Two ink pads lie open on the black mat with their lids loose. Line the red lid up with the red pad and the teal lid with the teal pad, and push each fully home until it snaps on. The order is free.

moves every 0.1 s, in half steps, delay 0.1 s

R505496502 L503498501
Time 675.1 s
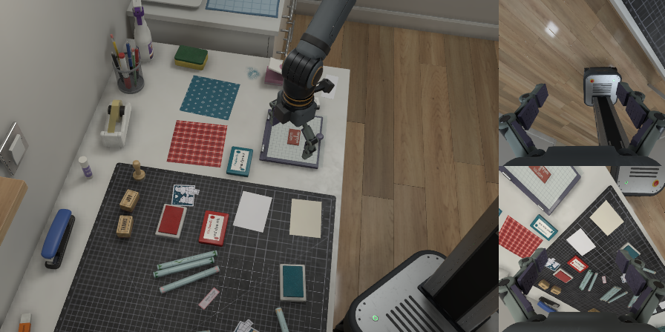C556 R534739430500600500558500419106e576631477 L592742264500600500442500581106e658691311

R502496504
R491494509501494502500
R473488518503488505500
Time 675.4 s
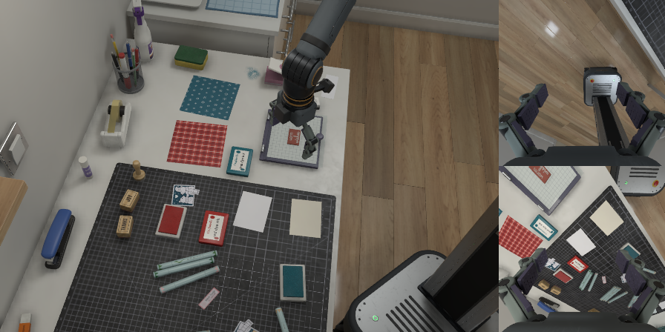C556 R534739430500600500558500419106e576631477 L592742264500600500442500581106e658691311

R452484530504478507500e509516505
R434480543504470509500e514528506
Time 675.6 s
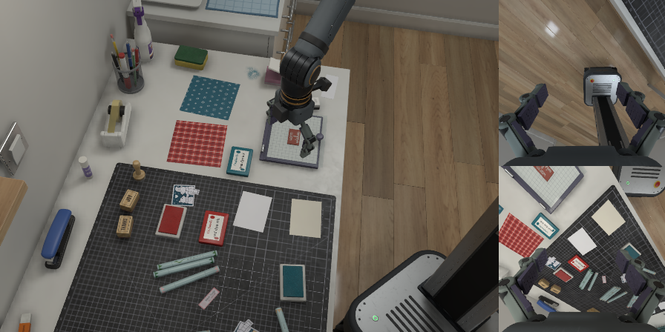C556 R531739431499600500561501421106e577632477 L592742264500600500442500581106e658691311

R426480554506462508500e519540506
R424480564508458507500e518546505
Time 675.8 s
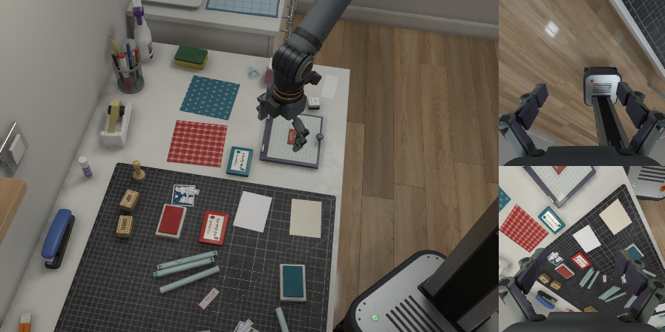C556 R525737434497600501567503426106e578633478 L592742264500600500442500581106e658691311

R431482567508454503500e518552500 L504498498
R439484566507452501500e515556495
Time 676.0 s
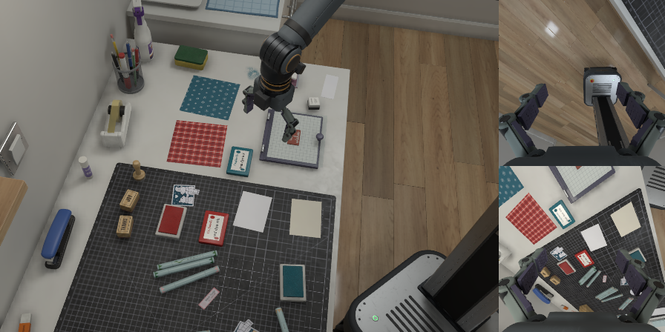C556 R516735441494600503578506438106e580639478 L592742264500600500442500581106e658691311

R452490561504450498500e511556490
R466496553502452495500
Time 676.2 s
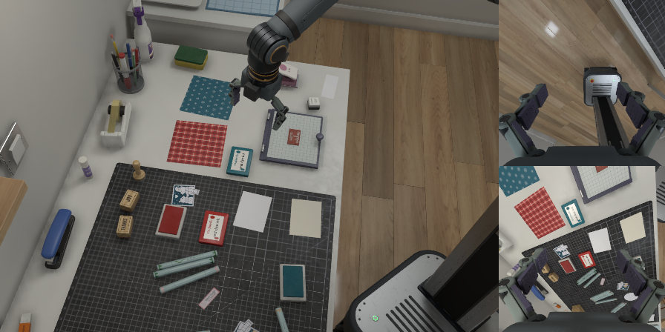C556 R512734446494600504585507448106e580641478 L592742264500600500442500581106e658691311

R479502539499456494500
R489506528496462493500
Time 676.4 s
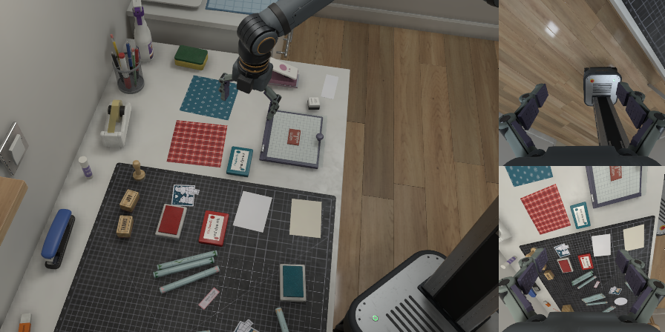C556 R507734452496600503593505465106e581648476 L592742264500600500442500581106e658690311

R495506518496468493500
R498504510497478495500
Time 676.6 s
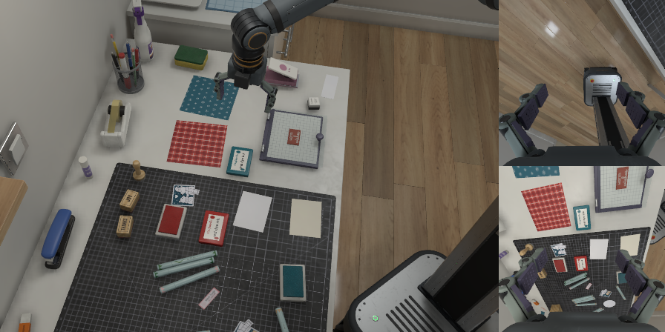C556 R506735453498600501596502473106e581650475 L592742264500600500442500581106e658690311

R502502504499486498500
hold
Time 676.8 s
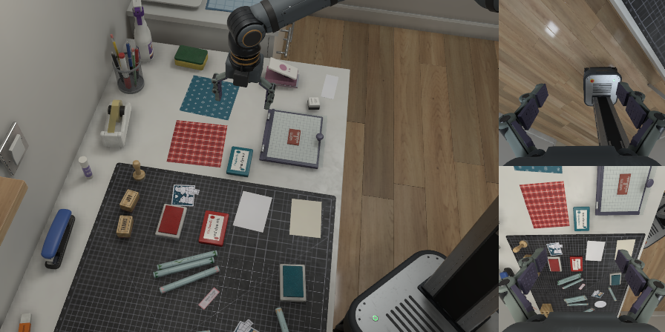C556 R506735455500600500598500481106e581653474 L592742264500600500442500581106e658690311

hold
hold
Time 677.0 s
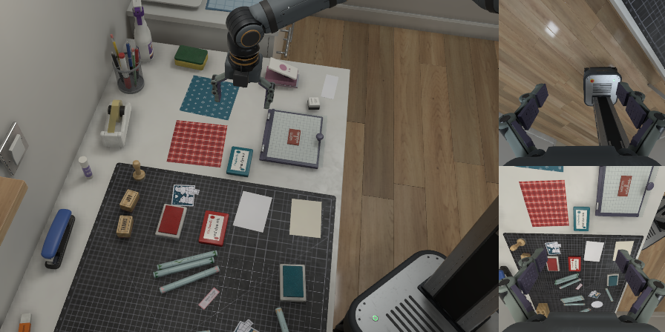C556 R506736455500600500599500484106e581653473 L592742264500600500442500581106e658690311

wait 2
R505496502
R507494501
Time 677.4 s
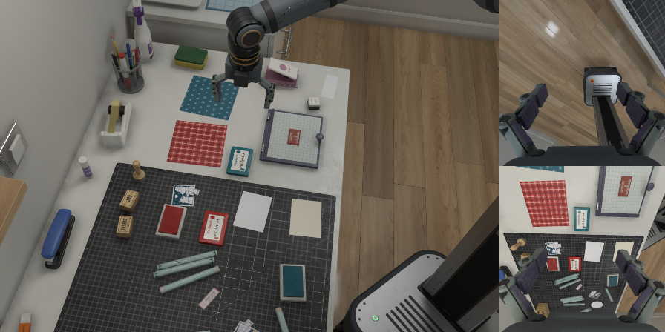C556 R506736455500600500599500484106e581653474 L592742264500600500442500581106e658690311

hold
R506494499
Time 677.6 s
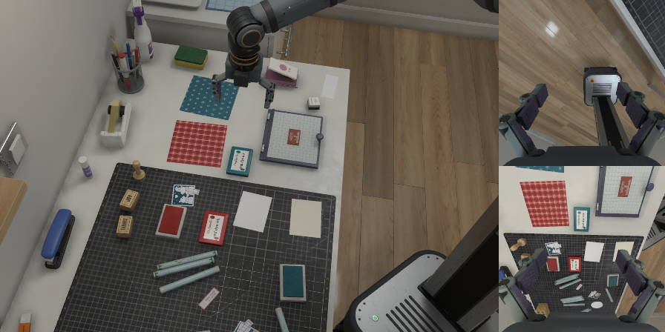C556 R506736455500600500599500484106e581652474 L592742264500600500442500581106e658690311

hold
hold
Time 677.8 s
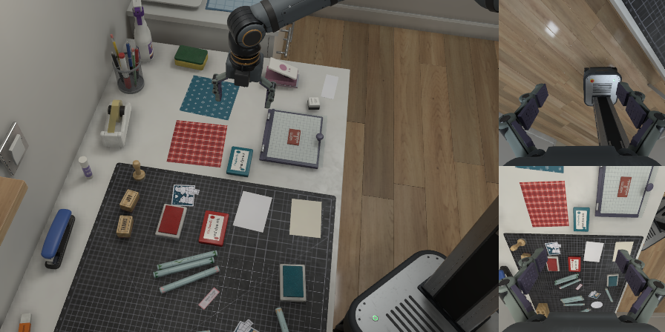C556 R506735455500600500599500484106e581652474 L592742264500600500442500581106e658690311

hold
R504500500 L503502501
R504508500e499516498 L503510501e497512499
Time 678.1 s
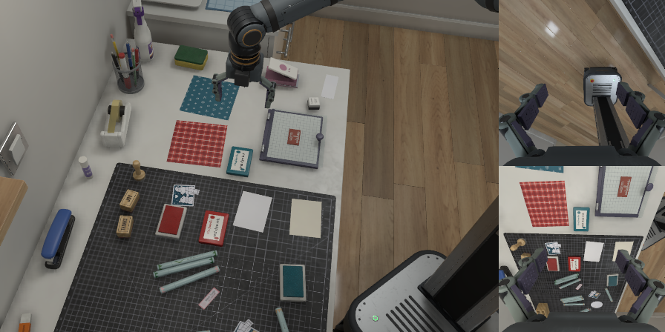C556 R506735455500600500599500484106e581652474 L592742264500600500442500581106e658690311

R504520500e499530498 L503524501e497526499
R504534500e499542498 L504536498e497540499
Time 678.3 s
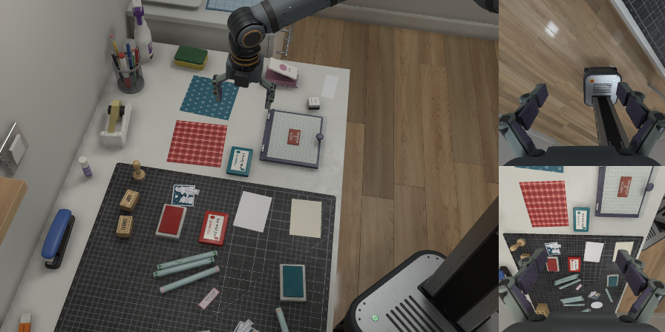C556 R506737455500600500599500484106e581653474 L592744264500600500442500581106e658691311

R504546500e500556496 L502548499e497546499
R504556500e501568493 L502558499e497548499
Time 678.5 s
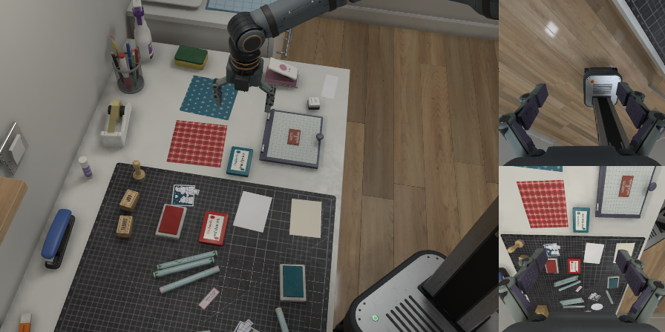C556 R506740455500600500599500484106e581656474 L592747264500600500442500581106e658694311

R504558498e502568490 L503560501e497550499
R504552498e501562493 L504554500e497550499
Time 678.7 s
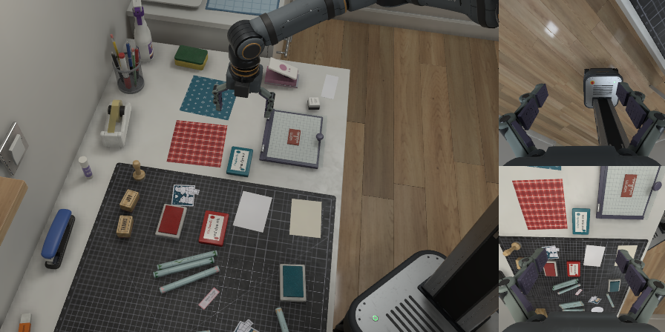C556 R506746455500600500599500484106e581661474 L592753264500600500442500581106e658699311

R503548501e500556496 L504548500e499550498
R504546503e499554498 L504548498e497550499
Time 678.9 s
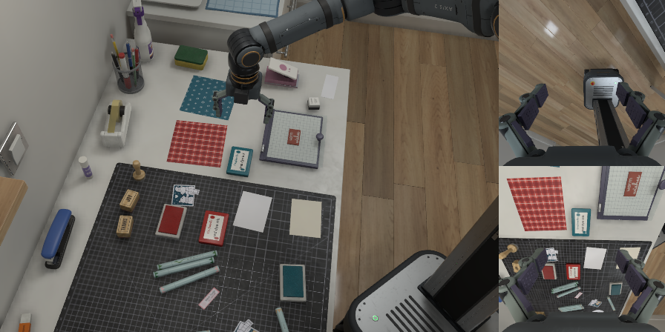C556 R506751455500600500599500484106e581667473 L592758264500600500442500581106e658703311

R504548500e499556498 L502550499e497550499
R504548500e498556496 L502550499e497550499
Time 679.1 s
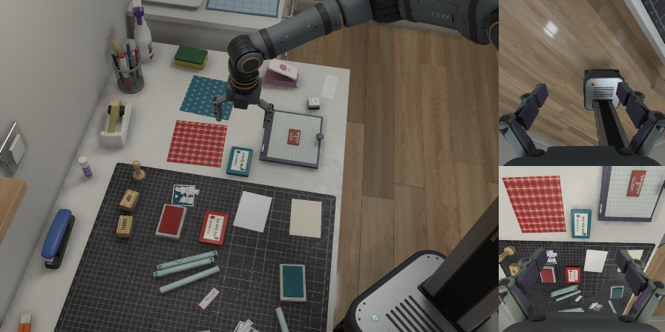C556 R506756455500600500599500484106e581673473 L592764264500600500442500581106e658710311

R504548500e500558496 L503550501e497550499
R503546501e499554498 L503546501e497548499
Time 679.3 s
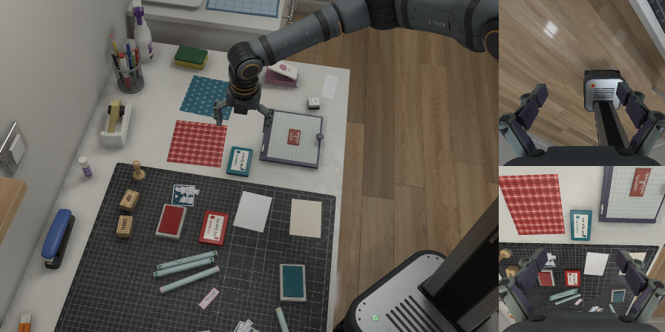C556 R506761455500600500599500484106e581678473 L592768264500600500442500581106e658715311

R504546500e499554498 L503546501e497548499
R504544500e499552498 L502546499e497548499
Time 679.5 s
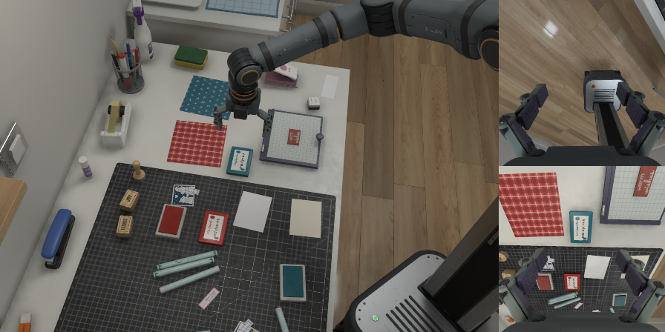C556 R506764455500600500599500484106e581680473 L592771264500600500442500581106e658717311

R504546500e500556496 L504550498e497548499
R502544499e498554496 L504548498e497548499
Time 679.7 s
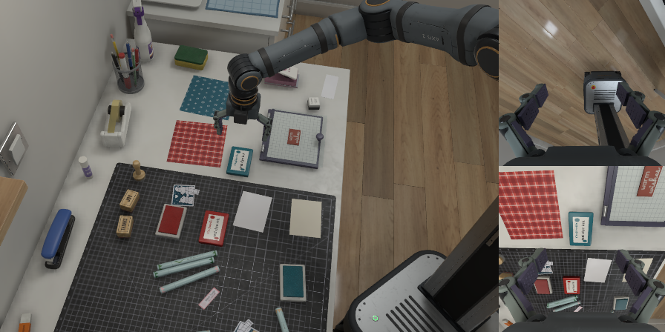C556 R506770455500600500599500484106e581687473 L592777264500600500442500581106e658724311

R504546498e498554496 L504548498e497548499
R504544500e499552498 L503546501e497548499
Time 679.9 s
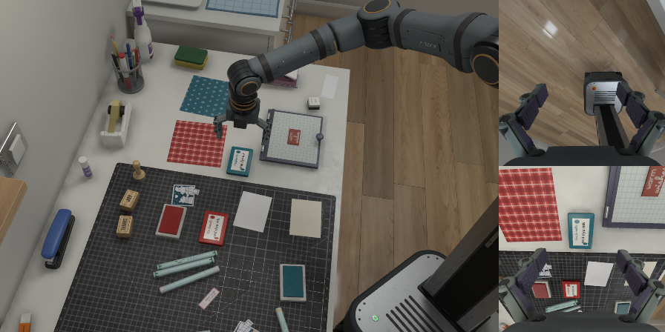C556 R506773455500600500599500484106e581689473 L592780264500600500442500581106e658726311

R504544500e499550498 L503544501e497548499
R503538501e498544501 L503538501e497548499
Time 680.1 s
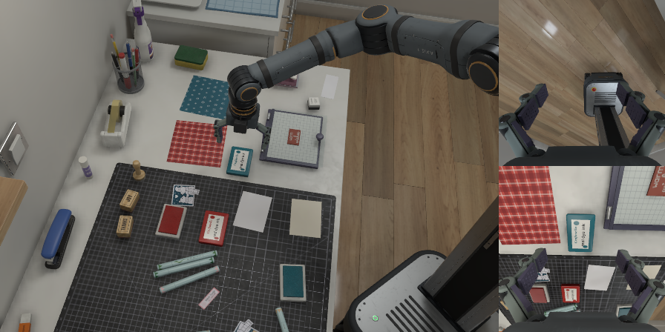C556 R506779455500600500599500484106e581695474 L592786264500600500442500581106e658732311

R503528501e497534504 L502530499e497544499
R503514501
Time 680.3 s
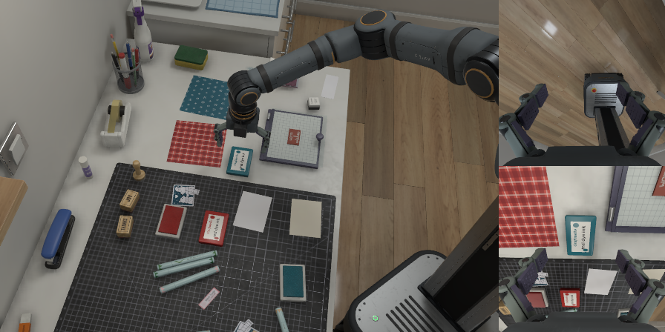C556 R506781455500600500599500484106e581697474 L592788264500600500442500581106e658735311

L502506499
hold
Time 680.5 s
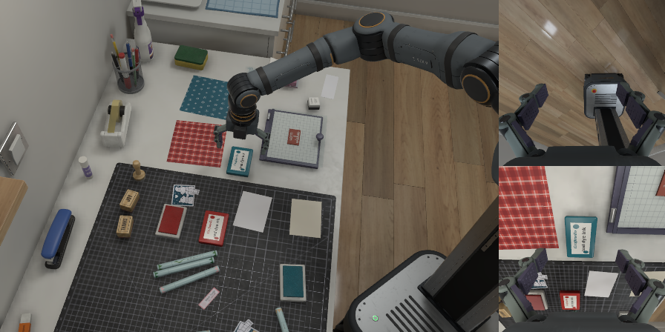C556 R506783455500600500599500484106e581699474 L592790264500600500442500581106e658738311

hold
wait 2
R502506499500500500472
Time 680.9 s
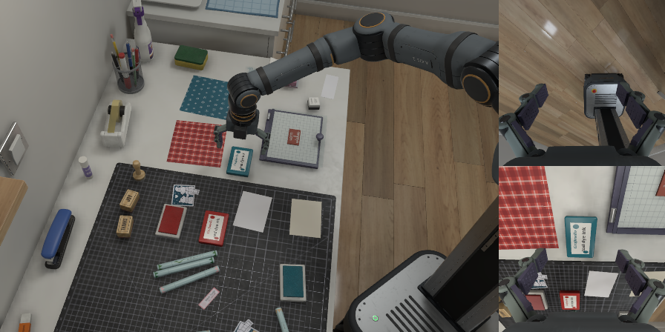C556 R506783455500600500599500484106e581699474 L592790264500600500442500581106e658738311

R502516499
R502532499
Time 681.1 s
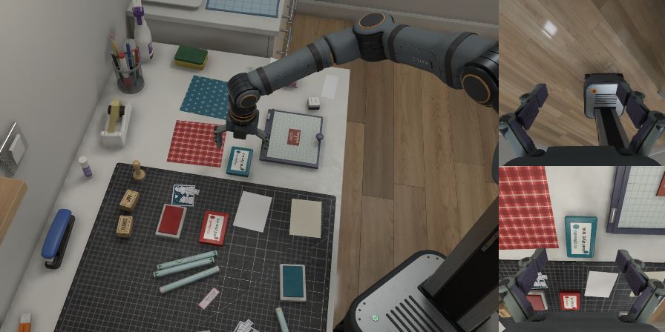C556 R506783455500600500599500484106e581700474 L592790264500600500442500581106e658738311

R501544502
R502548499
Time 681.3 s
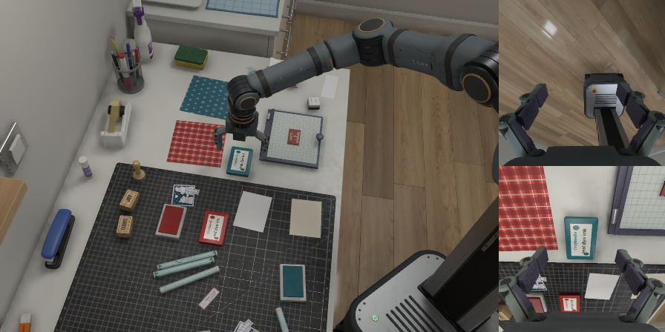C556 R506786455500600500599500484101e581703472 L592790264500600500442500581106e658738311

R502544499
R502532499
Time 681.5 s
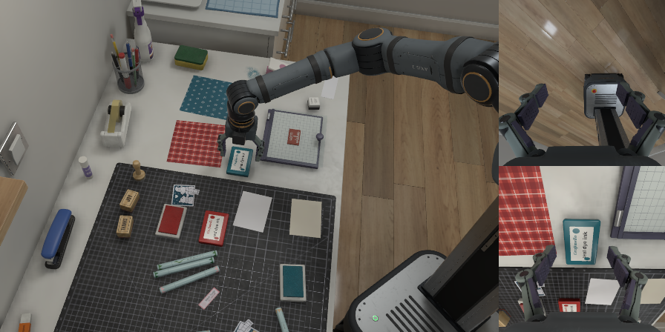C556 R506790455501600500599499484078e582708470 L592790264500600500442500581106e658738311

R502518499
hold
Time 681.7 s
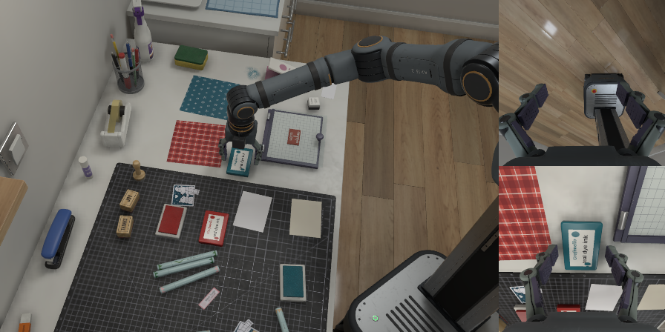C556 R506794455501600500599499484078e582711467 L592790264500600500442500581106e658738311

hold
hold
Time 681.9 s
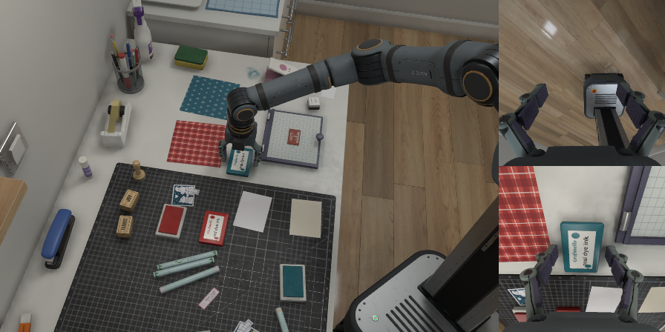C556 R506795455500600500599500484078e582712467 L592790264500600500442500581106e658738311

R504498500500502500460
R503498501500502500460
R503498501500500500460
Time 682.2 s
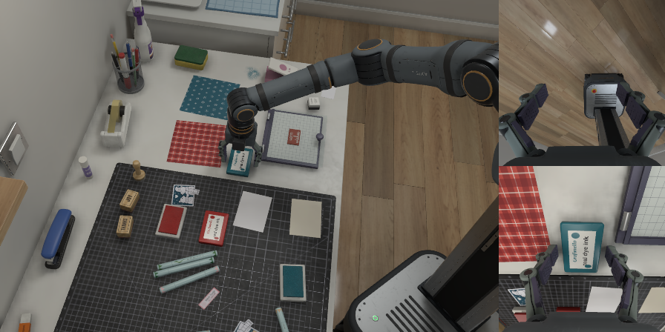C556 R506795455500600500599500484078e582712467 L592790264500600500442500581106e658738311

hold
R504498498500500500460
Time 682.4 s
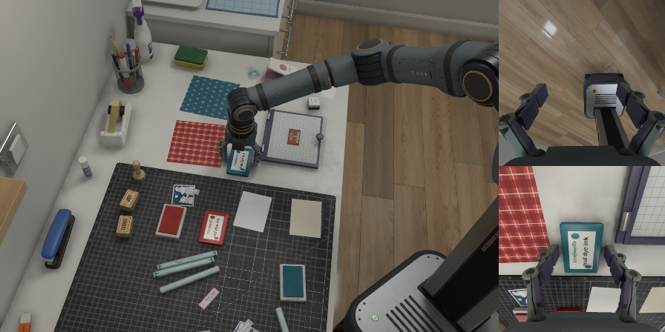C556 R506795455500600500599500483070e582712467 L592790264500600500442500581106e658738311

R504498498500500500460
R504498498500500500490
